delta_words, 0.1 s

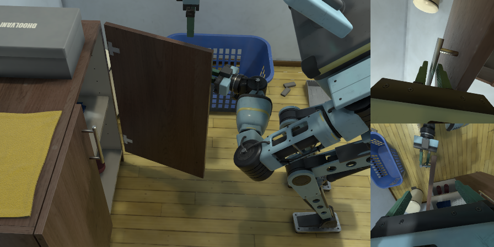R 24 736 1073, 0 100 0, -5 0 -100, 110. L 64 975 1110, -89 2 45, -45 0 -89, 23. Camera 1628, 1 75 66, 100 -1 0

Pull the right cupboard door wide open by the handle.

R right 0 L right 0 tipaway 0 open 6
